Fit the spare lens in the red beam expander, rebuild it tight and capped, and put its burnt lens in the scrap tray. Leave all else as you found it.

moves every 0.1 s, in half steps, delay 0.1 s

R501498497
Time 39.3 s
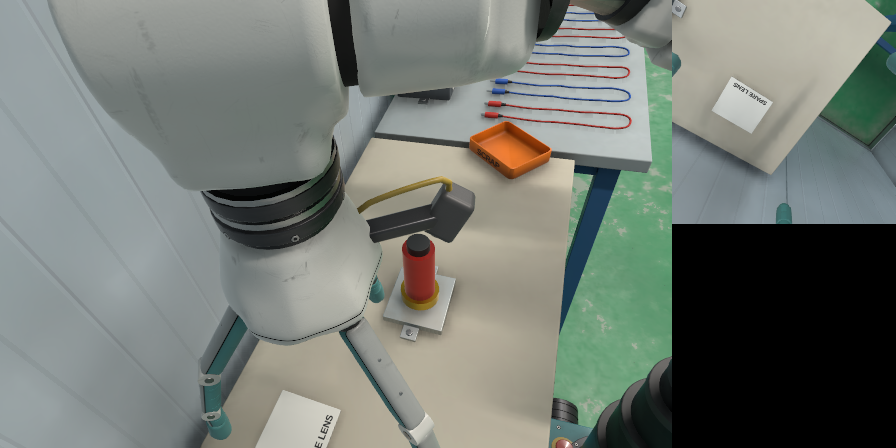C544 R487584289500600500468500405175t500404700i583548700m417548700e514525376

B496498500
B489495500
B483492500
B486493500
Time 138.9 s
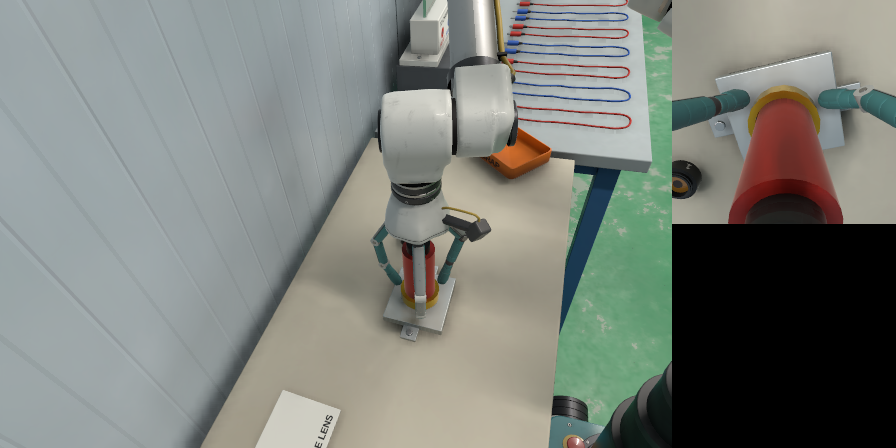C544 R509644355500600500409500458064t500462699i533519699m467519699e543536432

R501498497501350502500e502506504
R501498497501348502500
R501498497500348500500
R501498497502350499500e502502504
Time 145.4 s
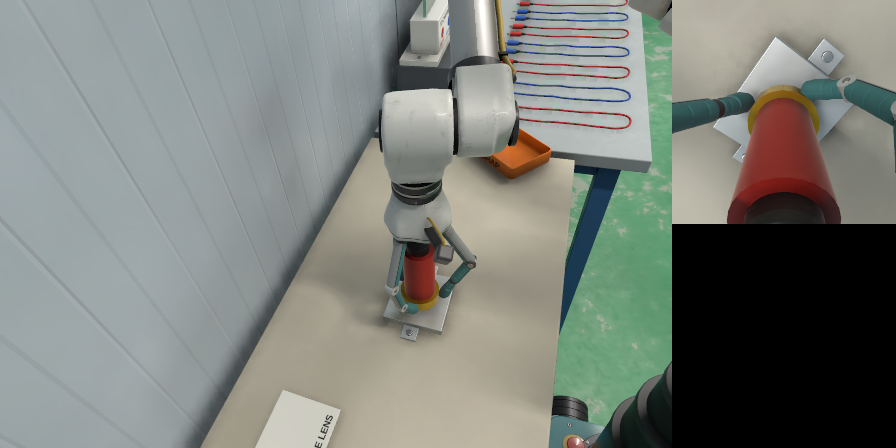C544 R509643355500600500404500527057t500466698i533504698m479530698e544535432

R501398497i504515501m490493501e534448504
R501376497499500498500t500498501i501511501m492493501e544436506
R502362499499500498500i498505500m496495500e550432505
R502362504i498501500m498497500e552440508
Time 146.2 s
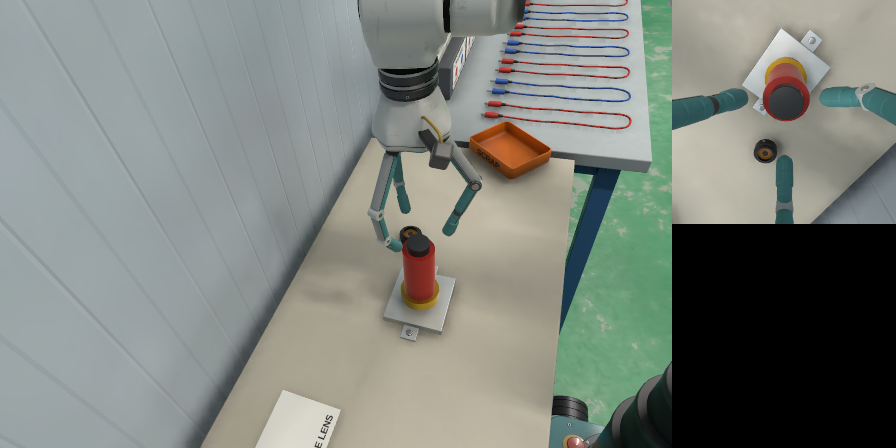C544 R508611357501600498404501527067t500460699i535519699m466520699e556519434

R501494615497500499500
R501528624497500499500e579554571
R502556622
R502586601499500498500
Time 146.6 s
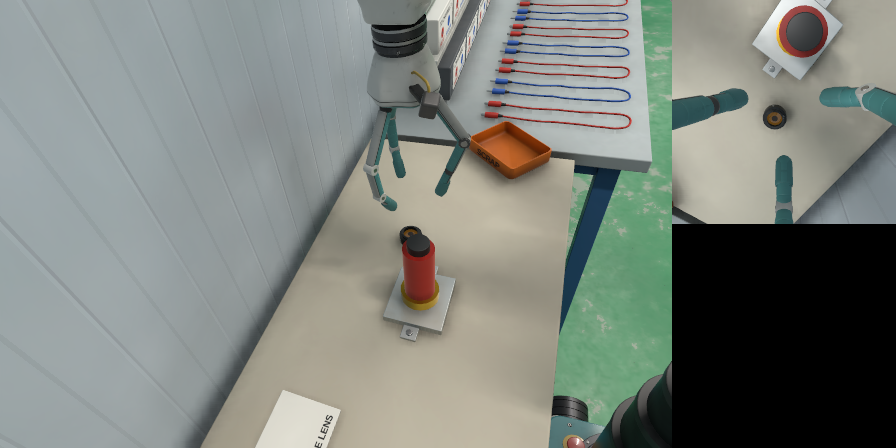C544 R508609376502600496404503527067t500460699i535519699m466520699e567524444

R502610576
R501626545499500498500
R501628522e494564519
R501612506e488552511
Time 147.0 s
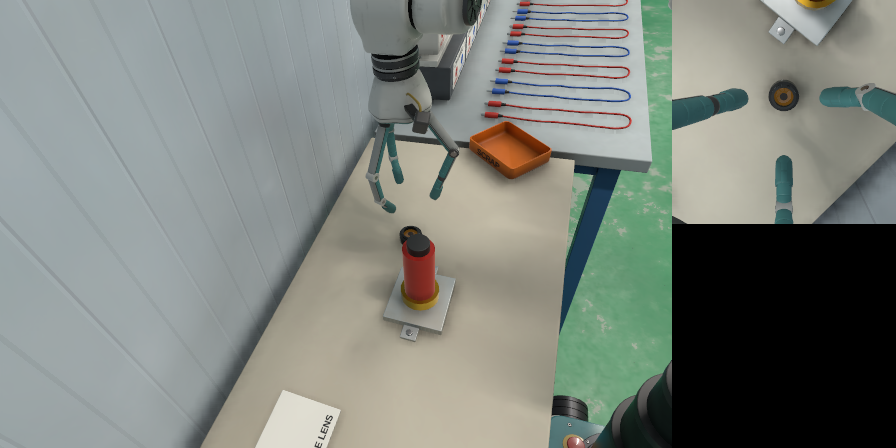C544 R508625388503600495404504527067t500460699i535519699m466520699e573535451

R502588499500500500500e488540507
R503556496e494528506
hold
hold
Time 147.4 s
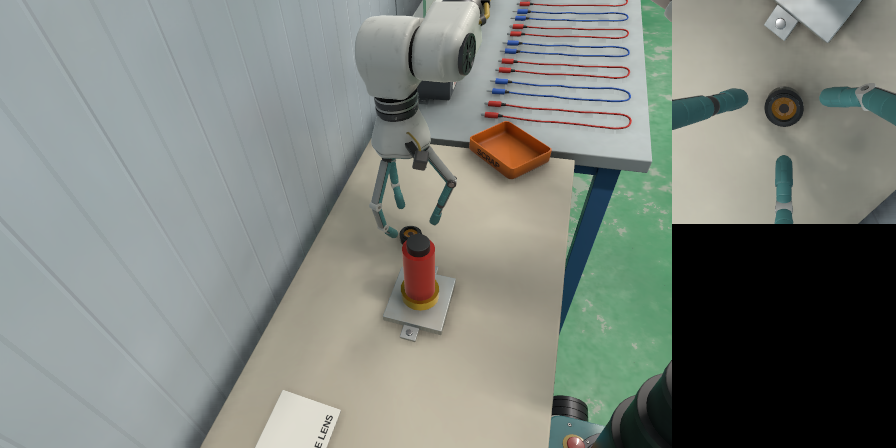C544 R508638388504600495404505527067t500460699i535519699m466520699e571541452

hold
hold
hold
R502518499
R502536499
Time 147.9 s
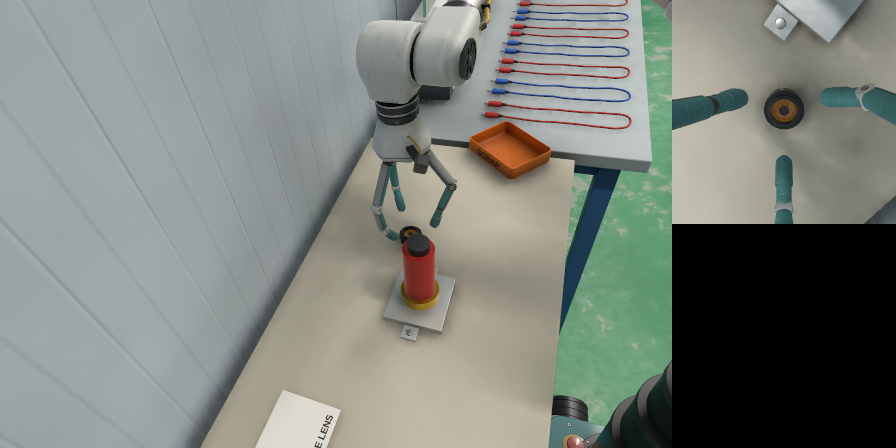C544 R509640388503600494404505527067t500460699i535519699m466520699e571542452

R502548499
R501546497
R501532497
hold
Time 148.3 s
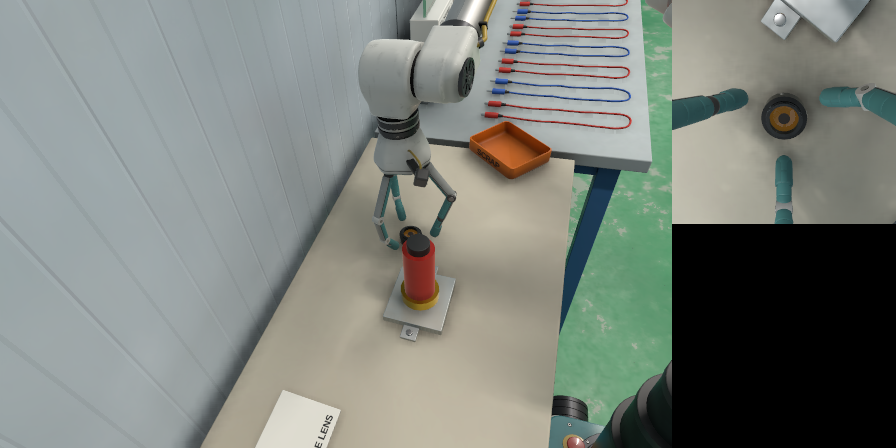C544 R509647388504600495404505527067t500460699i535519699m466520699e569545452

hold
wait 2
Rt500503500i498499500m502499500
Rt500505500i496498500m504498500
Rt500505500
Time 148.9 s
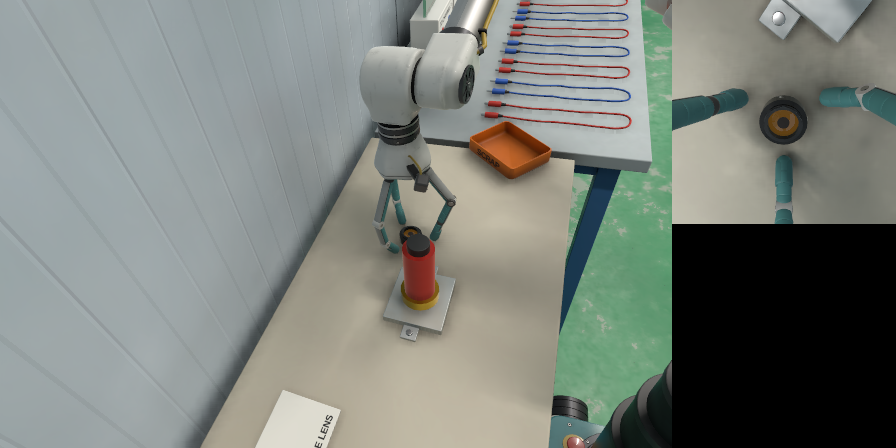C544 R509648388503600494404505527067t500460699i535519699m466520699e569547452

Rt500505500i496498500m504498500
Rt500505500i496498500m504498500
Rt500505500i496498500m504498500
Rt500505500i496498500m504498500
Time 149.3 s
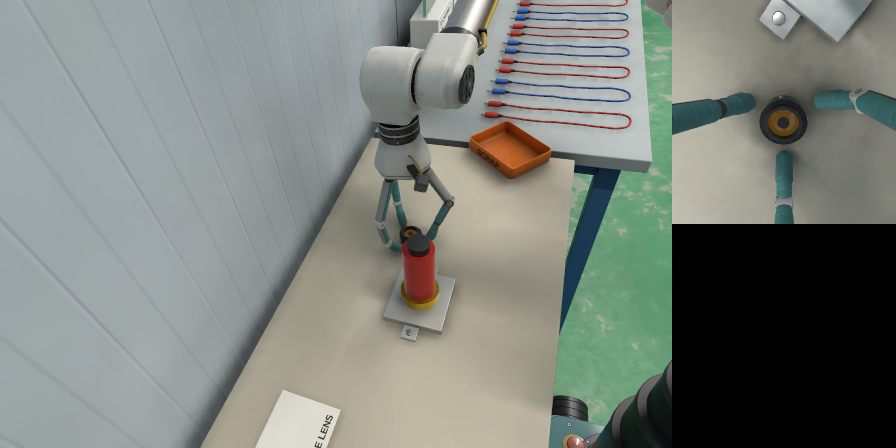C544 R509648388503600494404505527054t500468700i530517699m471517699e569547452

Rt500505500i496498500m504497500
Rt500505500i496498500m504497500
Rt500505500i496498500m504498500
Rt500505500i496498500m504498500
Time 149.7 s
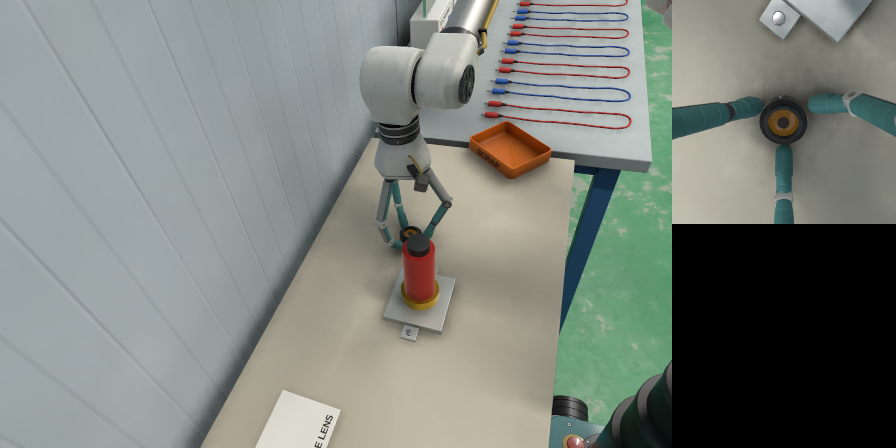C544 R509648388503600494404505527043t500474699i525514699m475514699e569546452

Rt500505500i496498500m504498500
Rt500505500i496498500m504498500
Rt500502499i497498499m503498499
Rt500506498i492495498m508495498
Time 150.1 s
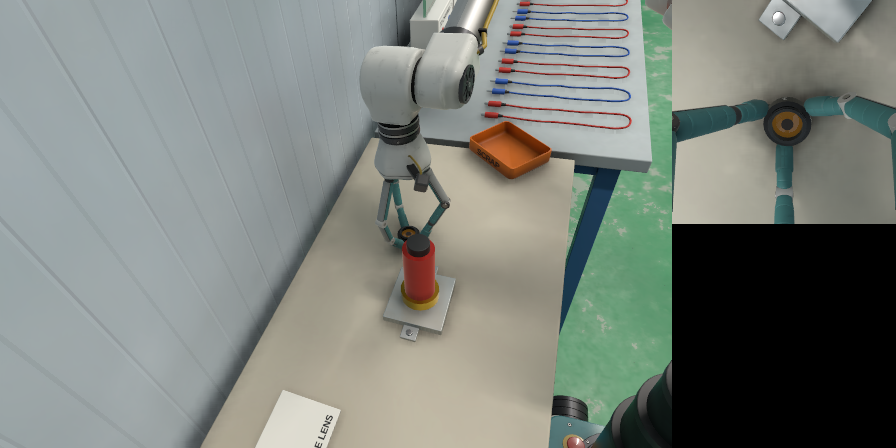C544 R509648388503600494404505527034t500479700i522513700m479513700e569546452

Rt500508497i489493496m510493496
R503496496i490494497m510494497
R503488496500498500500
R504480500500496500500
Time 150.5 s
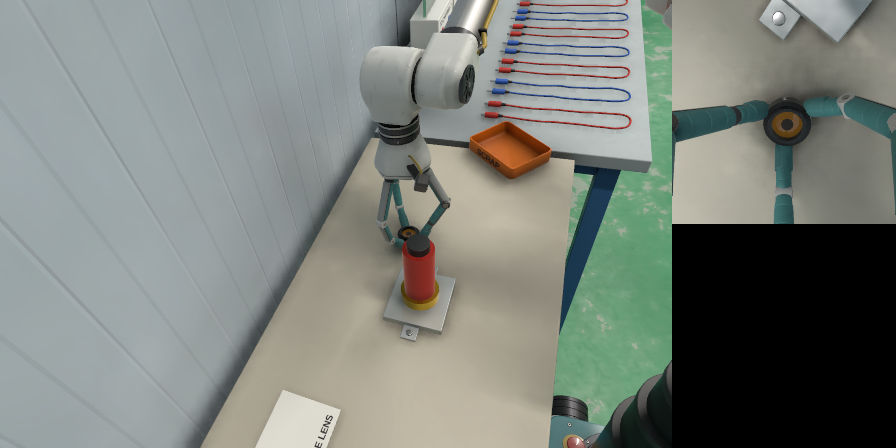C544 R509648388503600495404505527032t500480699i521512699m480511699e569546452

R516474512497494499500
R533474528497494499500e557494522
R558474548497492499500
R580474568497492499500
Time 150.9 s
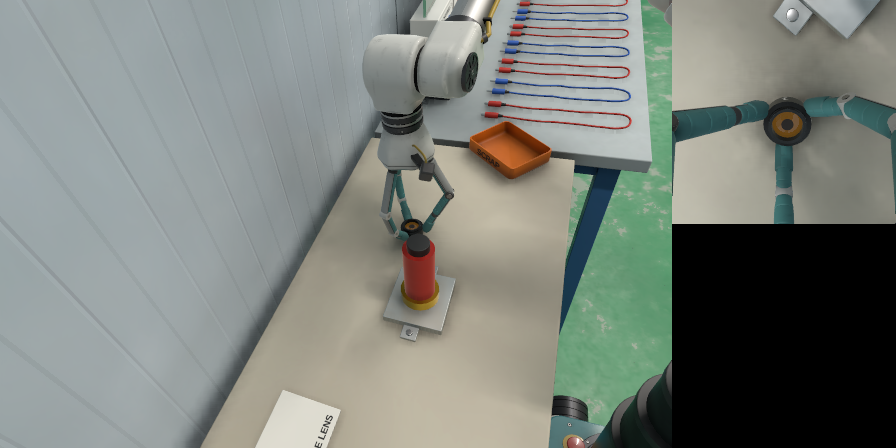C544 R511645391504600493403505524032t500480699i521512699m480512699e572546454

R595476580497492499500
R604476587497492499500
R607478590498490496500
R608476592498490496500
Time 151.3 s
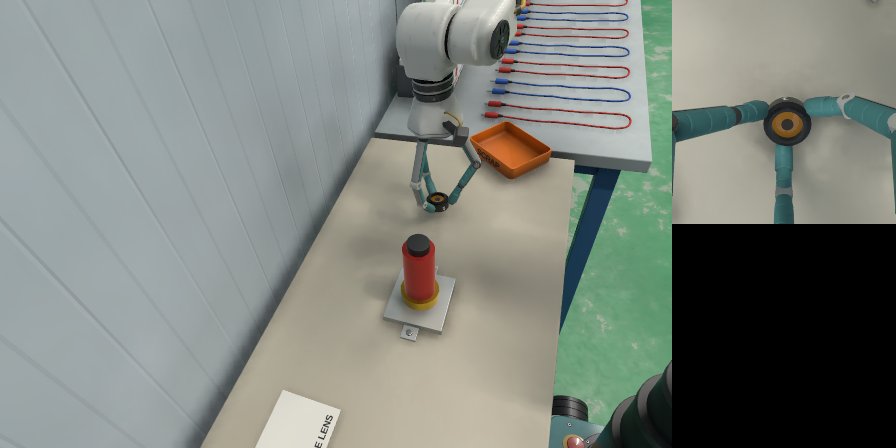C544 R525642403504600492402505519032t500480699i521512699m480512699e592549460

R606478593497490495500t500507498m510496497
R606476593495490496500
R606478593495490496500
R608478592496492497500
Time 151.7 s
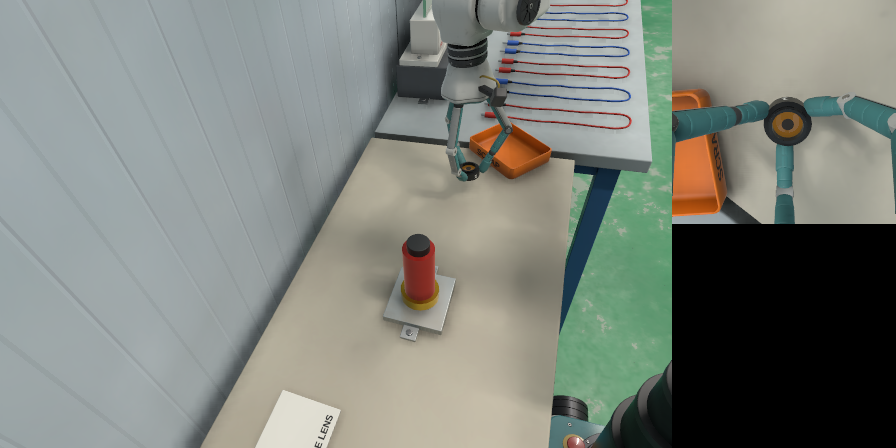C544 R541638418506599490401507514032t500480699i521512699m480512699e618558461

R605482589499492498500e641588458
R599490583500492500500
R581502566
R559512546502494499500
